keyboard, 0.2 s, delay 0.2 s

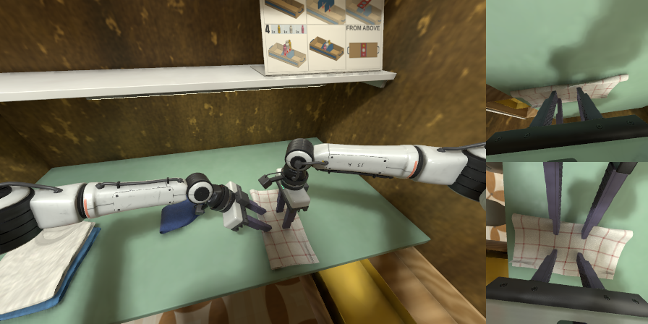R 135 484 311, 0 100 0, -17 0 98, 50. L 70 479 298, 69 72 12, -17 0 99, 50. Base. Camera 618, 0 62 78, 100 0 0

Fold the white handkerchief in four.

R> f2 L> f2
